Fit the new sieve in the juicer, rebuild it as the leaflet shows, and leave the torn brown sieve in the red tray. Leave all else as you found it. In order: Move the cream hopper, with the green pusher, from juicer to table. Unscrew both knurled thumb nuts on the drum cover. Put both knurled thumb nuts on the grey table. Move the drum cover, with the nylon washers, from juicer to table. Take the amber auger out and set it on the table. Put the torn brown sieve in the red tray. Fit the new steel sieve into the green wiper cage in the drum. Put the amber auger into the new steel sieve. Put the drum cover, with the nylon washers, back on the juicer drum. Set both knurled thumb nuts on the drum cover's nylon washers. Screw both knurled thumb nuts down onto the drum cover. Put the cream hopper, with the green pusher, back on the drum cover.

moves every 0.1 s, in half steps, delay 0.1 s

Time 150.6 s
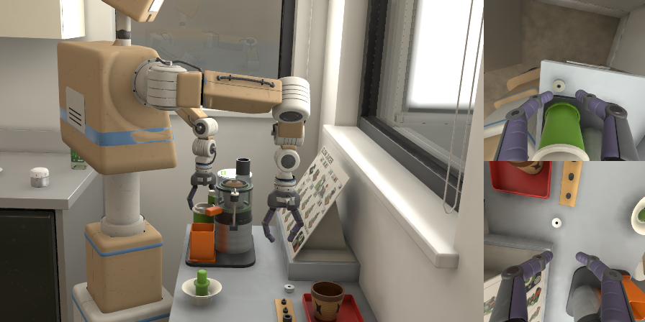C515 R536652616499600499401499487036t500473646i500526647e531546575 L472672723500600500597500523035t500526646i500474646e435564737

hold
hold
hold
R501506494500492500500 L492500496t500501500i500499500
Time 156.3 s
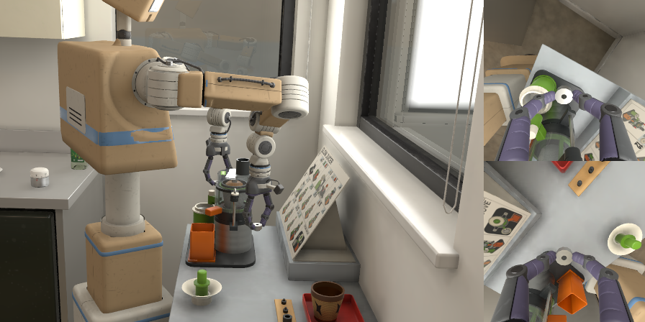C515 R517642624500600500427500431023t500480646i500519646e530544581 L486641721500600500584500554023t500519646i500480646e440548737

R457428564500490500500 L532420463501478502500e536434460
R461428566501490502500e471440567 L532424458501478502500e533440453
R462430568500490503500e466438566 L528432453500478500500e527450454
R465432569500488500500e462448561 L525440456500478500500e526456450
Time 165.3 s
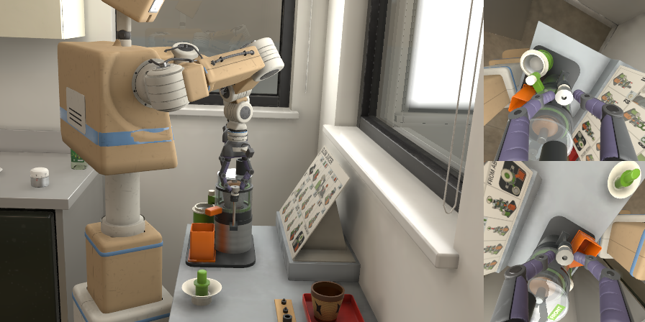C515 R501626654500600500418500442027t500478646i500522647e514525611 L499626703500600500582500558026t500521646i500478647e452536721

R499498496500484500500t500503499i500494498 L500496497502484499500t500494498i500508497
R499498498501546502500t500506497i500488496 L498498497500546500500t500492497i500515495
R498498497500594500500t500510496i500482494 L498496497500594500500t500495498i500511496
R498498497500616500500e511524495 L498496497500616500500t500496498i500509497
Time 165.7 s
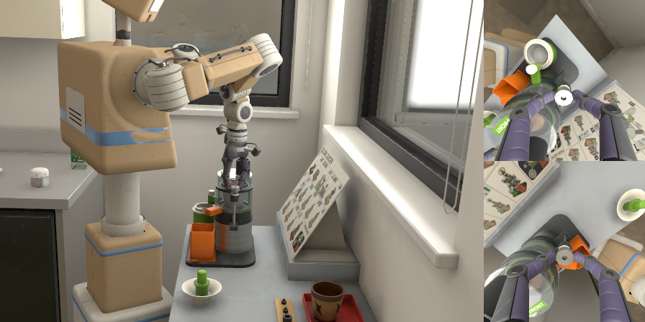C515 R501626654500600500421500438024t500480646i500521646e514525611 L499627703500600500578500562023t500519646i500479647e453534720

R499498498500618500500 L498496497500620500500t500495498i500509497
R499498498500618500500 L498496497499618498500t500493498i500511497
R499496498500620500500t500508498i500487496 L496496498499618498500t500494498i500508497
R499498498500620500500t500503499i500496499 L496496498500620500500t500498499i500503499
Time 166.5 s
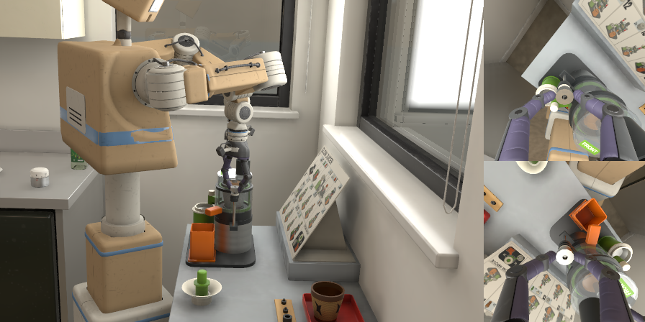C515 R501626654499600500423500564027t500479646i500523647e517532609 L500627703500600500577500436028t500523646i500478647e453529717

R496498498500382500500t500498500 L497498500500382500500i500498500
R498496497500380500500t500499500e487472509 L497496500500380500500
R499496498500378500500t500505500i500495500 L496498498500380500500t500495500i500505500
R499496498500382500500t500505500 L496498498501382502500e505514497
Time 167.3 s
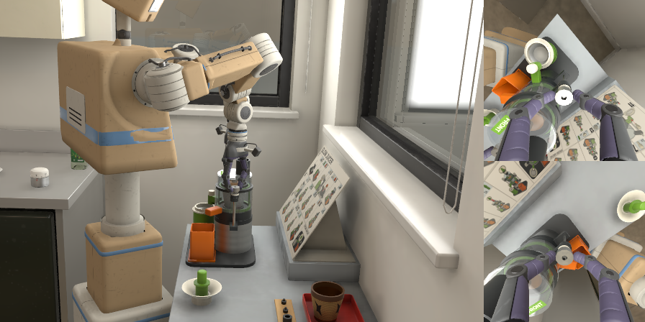C515 R501626654500600500438500421026t500479646i500521647e513523611 L499627703500600500562500579026t500520646i500478647e453536720

R499498498500594500500t500506498i500491497 L496498498502594499500t500494497i500514495
R499498498500616500500t500504499i500493498 L498496497502614499500t500496498i500511496
R499498498500620500500t500505498i500492497e508524497 L499496498500620500500t500494498i500511497
R497496500500618500500t500506498i500490497 L497496500500620500500t500492497i500512496
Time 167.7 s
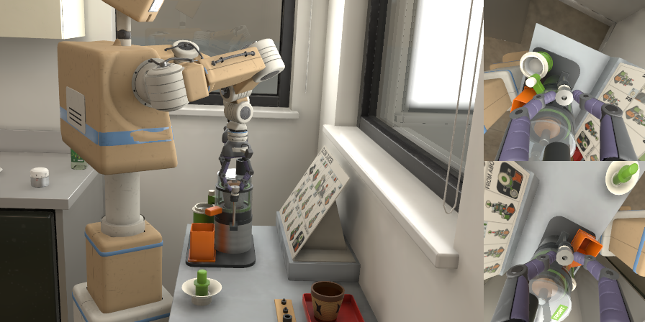C515 R501627654500600500406500467024t500480646i500521647e515527610 L499627703500600500594500534024t500520646i500480646e453533719

R497496500500620500500t500505498i500491497 L496496498500620500500t500494498i500510497
R499498498500620500500t500502499i500497499 L496496498500618500500t500498499i500503499
R499498498500604500500t500499500i500501500 L496496498500604500500t500501500i500498500e503496493
R499496498500520500500t500496500i500503500 L496496498500520500500t500503500i500496500
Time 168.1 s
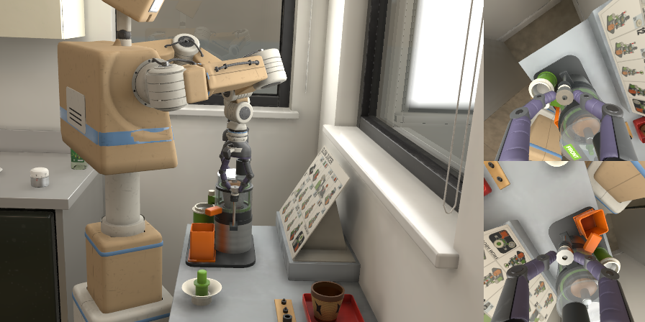C515 R501627654499600500415500553024t500480646i500521647e517532609 L500627703500600500585500447024t500521646i500480646e453528717

R499498498499432498500t500495500i500504500 L497498500500430500500t500503500i500496500
R497498500500388497500e488474511 L496498501500388500500
R497496500500380500500 L494498499500380500500
R496496498500380500500t500499500 L496498498500380500500t500501500i500499500e501520504
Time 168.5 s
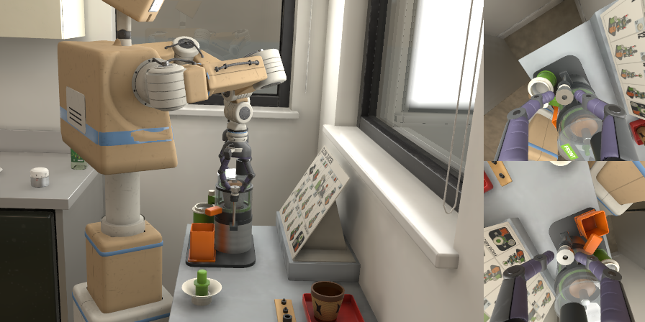C515 R501627654500600500404500529033t500475646i500525647e516530609 L500627703500600500596500472032t500525646i500476646e453532719

R498498497500378500500t500505500i500495500 L499498498500380500500t500495500i500505500
R499498498500378500500t500505500e485476510 L499496498500380500500t500495500i500505500
R499496498500388500500t500505500i500495500 L496496498500388500500i500505500e501512502
R498496497500432500500t500505500i500498500 L496498498500430500500t500495500i500501500
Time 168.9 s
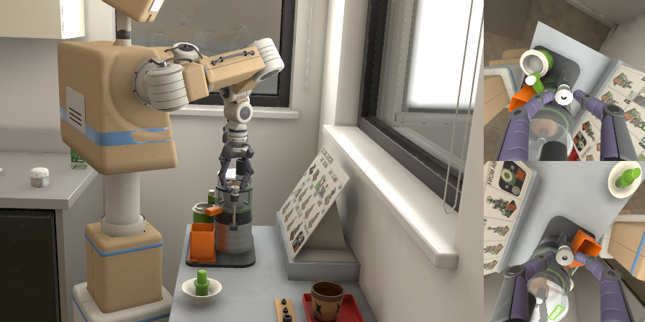C515 R501627654500600500424500435027t500479646i500522647e513523611 L499627703500600500576500565026t500521646i500478647e453536720

R498498497500474500500t500502500i500496499 Lt500497499i500504499
Rt500506498i500490497 L499498498t500494498i500511497
R498498497500500500500t500509496i500485494 Lt500492497i500516495
Rt500510496i500484494 Lt500492497
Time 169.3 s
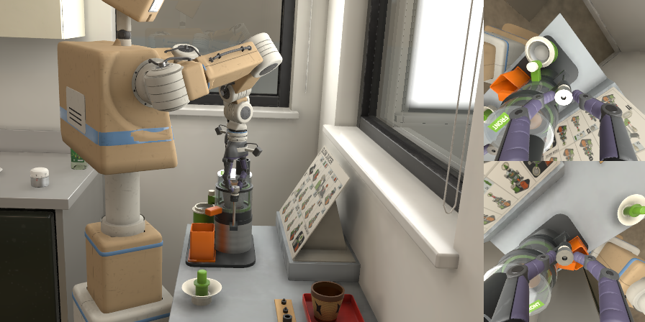C515 R501627654500600500440500420024t500480646i500520646e513523612 L499627703500600500560500580024t500519646i500479647e453536720

Rt500512496i500484495 Lt500491497i500516494
R499496498500508500500 L499496498500508500500t500490497i500516494
R499496498500550500500 L499496498500548500500
R497498500500594500500i500484494 L499496498502594499500t500490496i500518493
R498498497502616499500 L498496497502616499500
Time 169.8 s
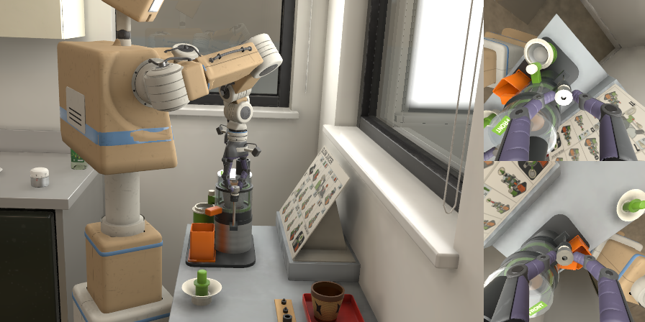C515 R501626654500600500428500430023t500481646i500520647e513524611 L499627703500600500571500570023t500519646i500479647e453536720

R499496498502620499500e511520492 L498496497500620500500
R497496500500620500500 L496496498500620500500i500517494
R497498500500618500500t500508497i500487496 L496496498500618500500t500492497i500513496
R499498498500618500500t500503499i500496499 L496496498500618500500t500497499i500504499
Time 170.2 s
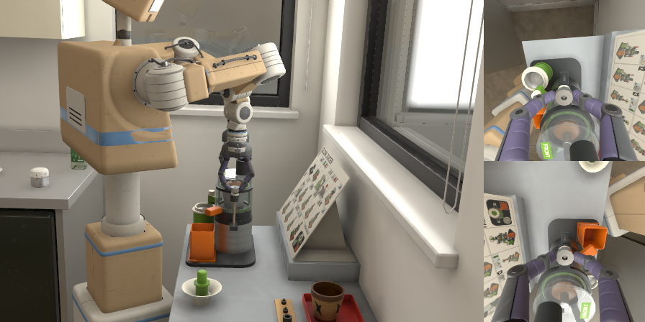C515 R501627654500600500401500511023t500481646i500520647e516529610 L500627703500600500599500489023t500520646i500480646e453531718

R499496498500602500500t500499500i500501500 L496496498500602500500t500501500i500498500e503496493
R500496500500522500500t500497500i500503500 L496498498500522500500t500502500i500496500
R500498500500434500500t500495500i500504500 L494498499500432500500t500503500i500496500
R497498500502390499500e492474506 L496498501500390500500i500497500
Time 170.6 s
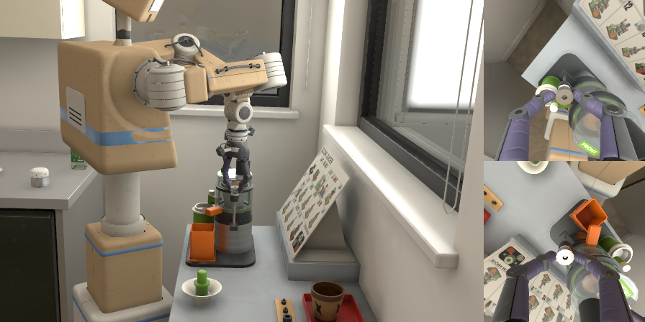C515 R501626654500600500423500564027t500479646i500523647e517533609 L500627703500600500577500436027t500522646i500478647e453529717

R496498498502380499500 L497498500500380500500t500502500
R496498498500380500500t500499500 L497496500500380500500t500502500
R498496497500380500500t500505500i500494500 L496496498500380500500t500495500i500505500
R499496498500382500500e485472510 L496498498500382500500t500495500e500512497
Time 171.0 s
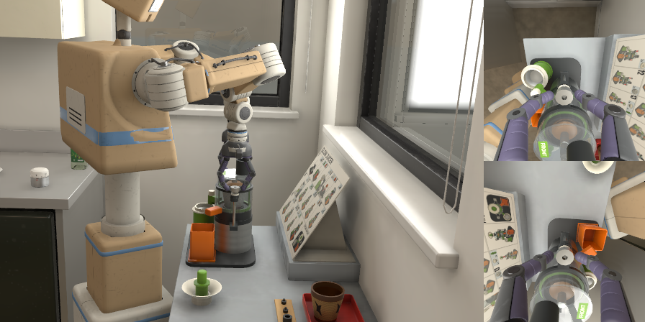C515 R501627654500600500404500473034t500475646i500525647e515527610 L500627703500600500596500527033t500525646i500475647e453536720

R499498498500390500500t500505500i500494500 L496498498500390500500t500495500i500505500
R499498498500430500500i500499500 L497496500500430500500t500499500i500501500
R498498497500484500500t500504498i500492497 L499498498500484500500t500496499i500507498
R498496497500544500500t500508497i500487495 L498498497500544500500t500492497i500514495
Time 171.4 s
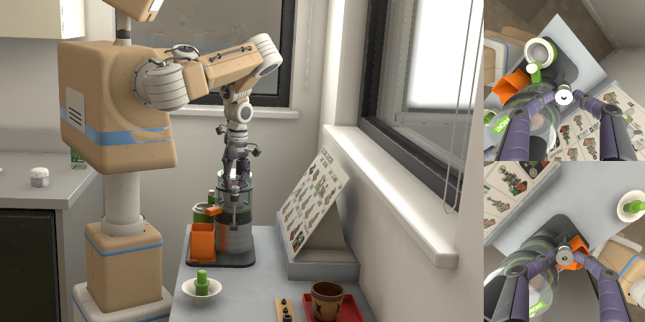C515 R501627654500600500438500422026t500479646i500522647e513523611 L499627703500600500562500578026t500521646i500478647e452537721

R498498497500594500500t500511496i500482493 L498498497500594500500t500491497i500515495
R499498498500616500500i500484494 L499496498500616500500t500492497i500512496
R499496498502620499500t500511496i500484494e508526497 L498496497502620499500t500494498i500510497
R499496498500620500500 L498496497502620499500t500493497i500511496
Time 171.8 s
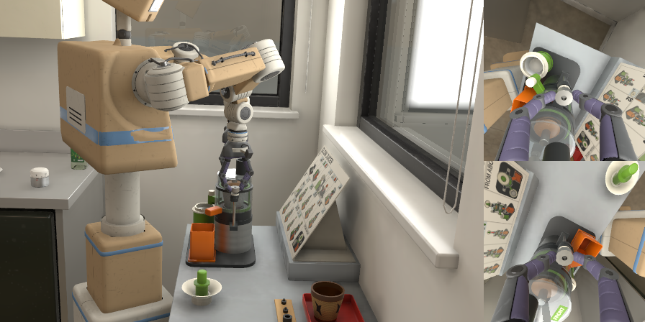C515 R501627654499600500406499467023t500480646i500520646e515527610 L499627703500600500594500533023t500520646i500480646e453534720

R499496498500622500500t500508497i500487496 L496496498500622500500t500494498i500509497
R499496498500620500500t500503499i500496499 L496498498500620500500t500497499i500503499
R499496498500604500500t500499500i500501500e503518498 L496496498500604500500t500501500i500498500
R499496498500520500500t500496500i500503500 L496496498500518500500t500502500i500496500
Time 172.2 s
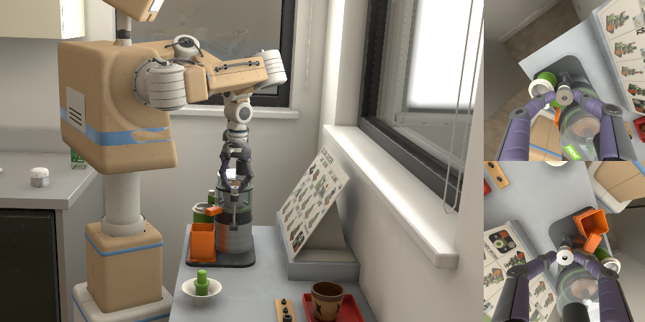C515 R501627654500600500415500553024t500480646i500521647e517533609 L500627703500600500585500447024t500521646i500480646e453529717

R499498498499432498500t500495500i500504500 L494498499500430500500t500503500i500495500
R497498500499390498500 L496498501500390500500
R497498500500380500500 L497498500500382500500t500502500i500498500
R497498500500380500500e490474507 L497498500500382500500t500502500
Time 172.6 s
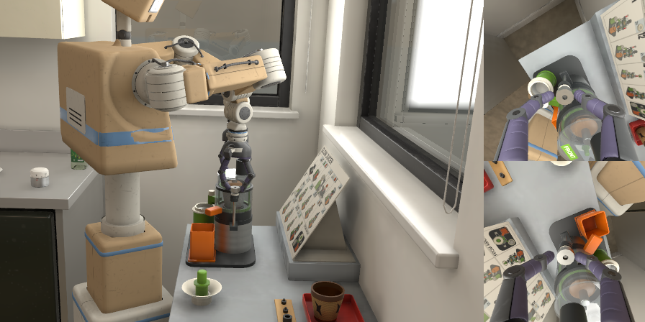C515 R501627654500600500404500528033t500475646i500525647e516531609 L499627703500600500596500472032t500524646i500475646e453531718

R498496497500380500500t500504500i500494499 L496498498500380500500t500495500i500506500
R498496497500380500500 L496496498500380500500t500495500i500510500
R496498498500390500500t500504500i500495500 L496498498500390500500t500495500i500505500e502510499
R499498498500430500500t500504500i500501500 L499498498500428500500t500499500i500501500
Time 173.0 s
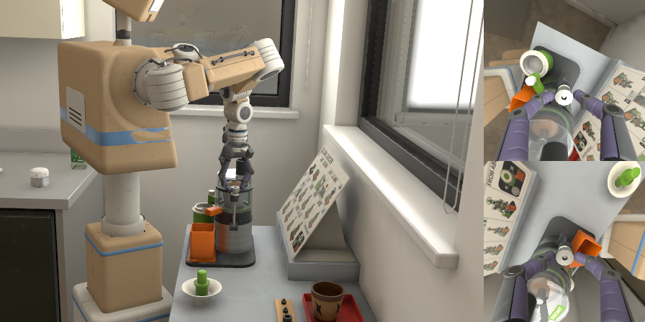C515 R501627654500600500425500434027t500478646i500522646e513524611 L499627703500600500575500566025t500521646i500479647e452537721

R499496498500484500500t500503499i500496499 L499496498500484500500t500495498i500506497
R499498498500546500500t500506498i500489497e503506498 L499496498500546500500t500491497i500513495
R498498497500594500500t500510496i500484494 L499496498502594499500t500494498i500510497
R498496497502616499500i500484494 L498496497502616499500t500496499i500507498
